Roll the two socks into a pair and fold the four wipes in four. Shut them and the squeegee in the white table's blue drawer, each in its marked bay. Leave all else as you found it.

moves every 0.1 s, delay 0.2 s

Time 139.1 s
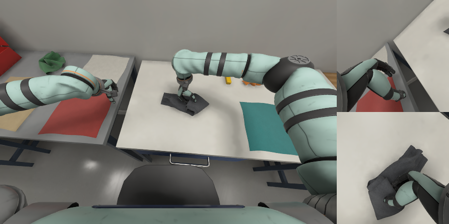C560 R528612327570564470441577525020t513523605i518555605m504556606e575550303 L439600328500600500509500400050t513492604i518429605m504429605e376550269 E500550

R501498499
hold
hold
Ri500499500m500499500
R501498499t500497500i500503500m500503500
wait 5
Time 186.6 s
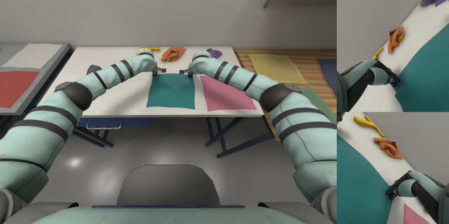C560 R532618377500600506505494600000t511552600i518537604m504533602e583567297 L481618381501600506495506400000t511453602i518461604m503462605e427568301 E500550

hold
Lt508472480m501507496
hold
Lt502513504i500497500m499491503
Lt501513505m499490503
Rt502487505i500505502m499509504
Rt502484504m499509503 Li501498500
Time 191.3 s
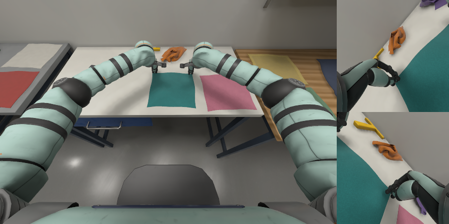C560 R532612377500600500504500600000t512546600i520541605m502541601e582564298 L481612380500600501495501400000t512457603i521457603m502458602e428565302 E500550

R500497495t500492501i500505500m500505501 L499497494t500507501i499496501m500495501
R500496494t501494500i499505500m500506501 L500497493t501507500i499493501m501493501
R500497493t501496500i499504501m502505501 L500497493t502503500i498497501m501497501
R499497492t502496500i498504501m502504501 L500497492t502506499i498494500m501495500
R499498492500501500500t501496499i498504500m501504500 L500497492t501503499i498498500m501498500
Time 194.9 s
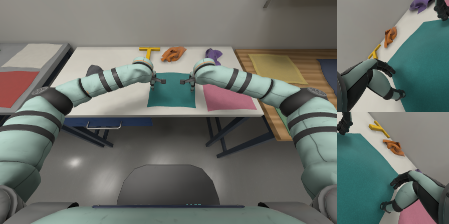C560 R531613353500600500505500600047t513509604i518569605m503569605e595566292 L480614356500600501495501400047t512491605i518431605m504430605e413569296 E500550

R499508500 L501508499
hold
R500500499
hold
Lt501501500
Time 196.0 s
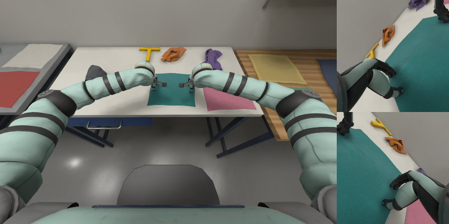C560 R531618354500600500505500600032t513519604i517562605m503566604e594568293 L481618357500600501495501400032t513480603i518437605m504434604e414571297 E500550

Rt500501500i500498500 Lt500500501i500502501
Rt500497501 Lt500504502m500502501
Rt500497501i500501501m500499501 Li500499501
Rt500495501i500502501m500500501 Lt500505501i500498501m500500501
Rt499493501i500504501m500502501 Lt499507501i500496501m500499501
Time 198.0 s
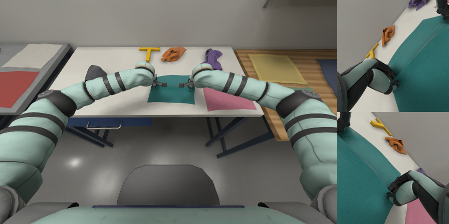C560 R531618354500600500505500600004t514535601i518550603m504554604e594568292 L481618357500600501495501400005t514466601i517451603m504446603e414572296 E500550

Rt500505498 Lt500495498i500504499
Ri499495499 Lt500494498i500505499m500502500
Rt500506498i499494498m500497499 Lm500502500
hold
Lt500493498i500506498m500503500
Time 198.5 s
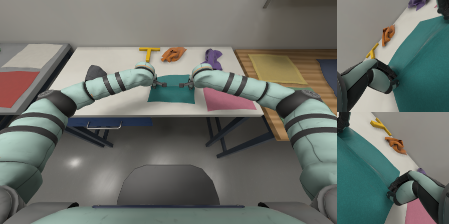C560 R531618354500600500505500600000t514536601i517548604m504551604e594568292 L481618357500600501495501400002t514465601i517452603m504449603e414572296 E500550

Rt501507498
hold
Rm500497499 Lt500492497m500503499
Ri500493498 Li499507498
hold
R500499500 L500500499
R500497500t501508497i500492497 L500498499
R500495499m500496499 L500496499
R499492499 L500493499t501491497m500503499
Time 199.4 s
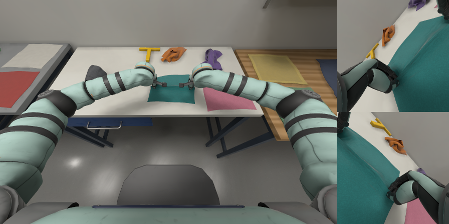C560 R531618354500600500505500600000t514536602i517548604m503550604e594568292 L481618357500600501495501400000t514465602i517453604m504451604e414572296 E500550

R499489499 L499489499
R500487498 L499487499i500508497
R500486498 L500486498m500503499
R500485499 L500485498
R500484499 L500484499
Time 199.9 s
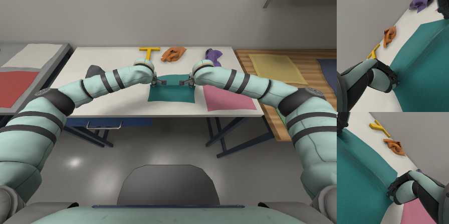C560 R531614354500600500505500600000t514536602i518548604m503548604e594566292 L481614357500600501495501400000t514464602i517452604m504451604e414570296 E500550

R500482499 L500483499t500491496
R500480499 L500480499
R500478499 L500478499
R500477499 L499477499
R500476499 L499476499
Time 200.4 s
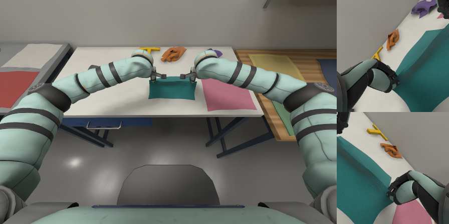C560 R531605354500600500505500600000t514536602i518548604m503548604e595561293 L481606357500600501495501400000t514464602i518452604m504451604e413565298 E500550

R500474498 L499474499
R500473498 L500472499
R500475499 L500475498
R500480499 L500480498
R500488499 L500487499
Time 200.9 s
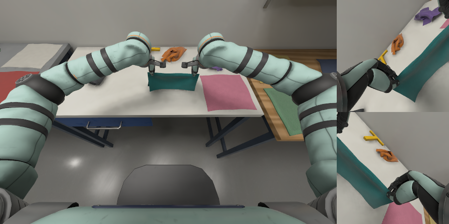C560 R531592354500600500505500600000t514536602i518548604m503548604e596554294 L481593357500600501495501400000t514465602i518452604m504451604e413558299 E500550

R500494499
hold
hold
hold
hold
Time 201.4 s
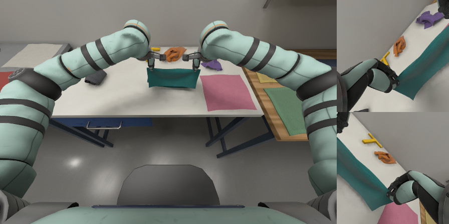C560 R531587354500600500505500600000t514536602i518548604m503548604e595551295 L481587357500600501495501400000t514465602i518452604m504451604e413555300 E500550

hold
hold
hold
hold
hold
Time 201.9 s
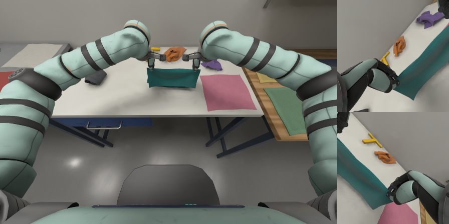C560 R531587354500600500505500600000t514536602i518548604m503548604e595551295 L481587357500600501495501400000t514465602i518452604m504451604e413555300 E500550

hold
hold
hold
hold
hold
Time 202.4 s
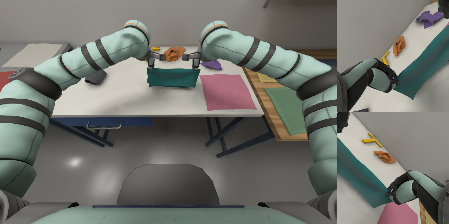C560 R531587354500600500505500600000t514536602i518548604m503548604e595551295 L481587357500600501495501400000t514465602i518452604m504451604e413555300 E500550

hold
hold
hold
R500502498501500500500 L499502497501500500500
R500507497503500500500 L499506496503500500500
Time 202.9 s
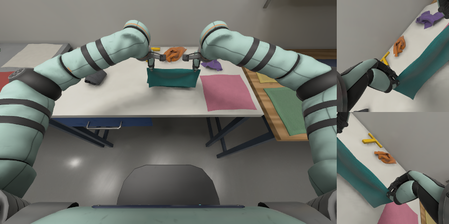C560 R531587354500600500505500600000t514536602i518548604m503548604e595551295 L481587357500600501495501400000t514465602i518452604m504451604e413555300 E500550

R500511495505500500500 L500510494504500499500
R499513493506499500500 L500513492505500499500
R499514491506499499500 L500514491506500500500
R500513490506500499500 L500513490506500500500
R500512489506500500500 L500512488506500500500
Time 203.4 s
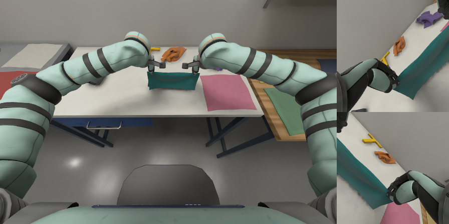C560 R531592353500600507504493600000t514536602i518548604m503548604e597555293 L481592355501600506495506400000t514465602i518452604m504451604e411559298 E500550

R499512488506500500500 L500512487507500500500
R499512487506500500500 L499512487507500500500e494510494
R499511486506500500500 L499511487506500500500
R500511486506500500500 L499511486506500500500
R500511486507500500500 L500511486506500499500
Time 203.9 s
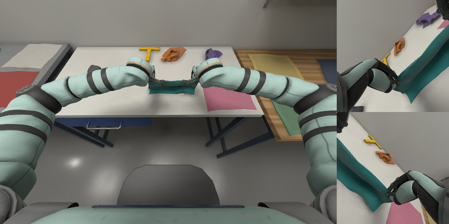C560 R530600347501598518504482598000t514536602i518548604m503548604e600562290 L481600349501598519495519402000t514465602i518452604m504451604e407566295 E500550

R499511486507500500500e503511495 L500511486507499499500
R499510486507499499500 L499511485507499500500
R500511486506499499500 L499510485507499500500
R499510486507499500500 L500510486507500500500
R499510486507500500500 L500510485507500500500
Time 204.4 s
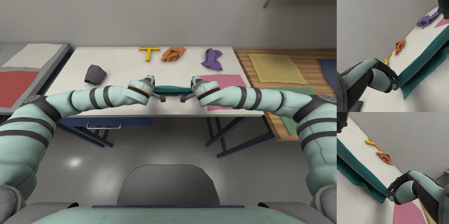C560 R530606340501595531504469595000t514536602i518548604m503548604e602568287 L480606342501595531496531405000t514465602i518452604m504451604e405573291 E500550

R500510487507500500500 L499509485507499500500e499511492
R500509487506499500500 L499510485506499500500
R500508486506499500500 L500509484506499500500
R500509486506499499500 L500509484505499500500
R500508487505499500500 L500508485504499500500
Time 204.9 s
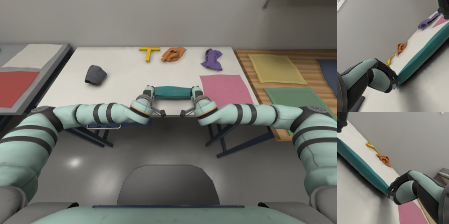C560 R530612334501590543502457590000t514536602i518548604m503548604e603576282 L480613335501590543498543410000t514465602i518452604m504451604e404581286 E500550

R500506489503499500500 L500505488504499500500
R500504492502499500500 L500503491503499500500
hold
hold
hold
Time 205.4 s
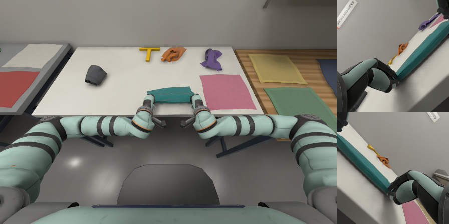C560 R530617328500587550501450587000t514536602i518548604m503548604e604581278 L480617329500587550499550413000t514465602i518452604m504451604e405588282 E500550

hold
R499493502498500500500e499493506 L500493502498500500500e500493506
R500487506496500500500e499488509 L500488506496500500500
R500482511493500500500e500484510 L500483511493500500500
R500479513491500500500e499480512 L500478514491500500500
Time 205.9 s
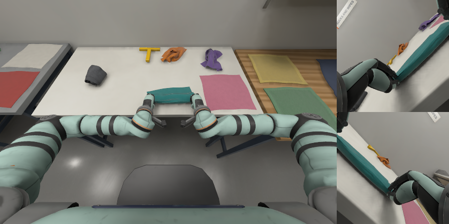C560 R530615329500588548501452588000t514536602i518548604m503548604e604580279 L480615330500588548499548412000t514465602i518452604m504451604e405587283 E500550

R500477514491500500500e498478512 L500476515491500500500
R500476515491500499500e498478512 L499477515491500500500
R500476515492500499500e497478511 L499477515492500500500
R500477515493500500500 L500477515493500500500
R500477516493500500500 L500477515493500500500
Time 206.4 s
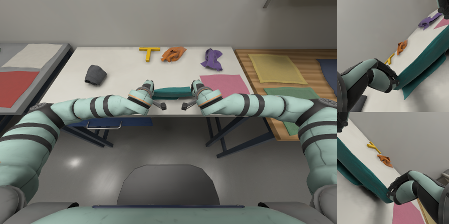C560 R530604337501594533500467594000t514536602i518548604m503548604e604569285 L480604337500594533499533406000t514465602i518452604m504451604e405578289 E500550

R500477516493500500500 L500477516493500500500
R500477516494500500500 L500477516494500500500
R500478517494500500500 L500478516494500500500
R500479517494500500500 L500479517494500500500
R499480517494500500500 L500480518494500500500
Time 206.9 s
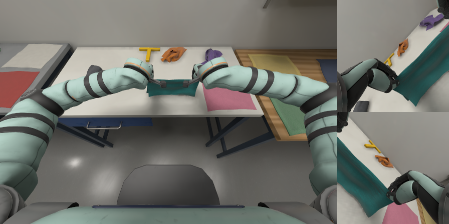C560 R530593346501598520501480598000t514536602i518548604m503548604e602559290 L480593346500598520499520402000t514465602i518452604m504451604e408568294 E500550

R499482518494500500500 L500481518494500500500
R500483519494500500500 L499483519494500500500
R500485520495500500500 L500486520495500500500
R500487522496500500500 L500488521496500500500
R500489523496500500500 L499489523497500500500
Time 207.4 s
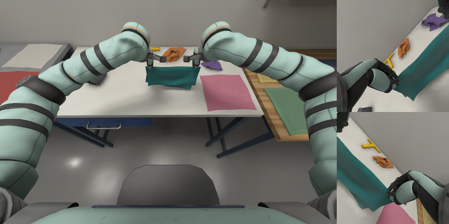C560 R530583356500600508500492600000t514536602i518548604m503548604e597551294 L480583357500600508499508400000t514465602i518452604m504451604e413560299 E500550

R500490522497500500500 L500490523497500500500
R500492518498500500500 L500492518497500500500
R500495512498501500500 L500495512
R500497505 L499496505500500500500
hold
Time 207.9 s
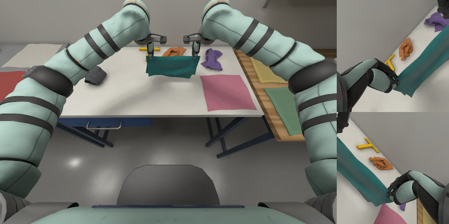C560 R530579368500600500501500600000t514536602i518548604m503548604e589548298 L480579368500600500499500400000t514465602i518452604m504451604e420555302 E500550

L500498498
hold
hold
hold
hold
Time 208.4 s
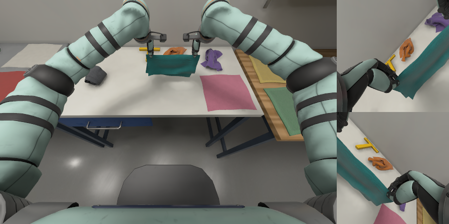C560 R530579369500600500501500600000t514536602i518548604m503548604e588548299 L480579369500600501499501400000t514465602i518452604m504451604e421555303 E500550

hold
R500498499
hold
hold
hold
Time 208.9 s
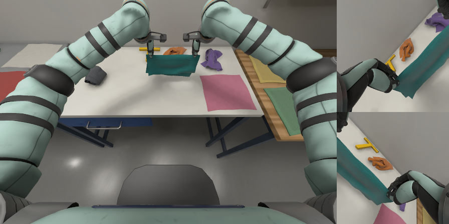C560 R530579369500600500501500600000t514536602i518548604m503548604e588548299 L480579369500600501499501400000t514465602i518452604m504451604e421555303 E500550

hold
hold
hold
hold
hold
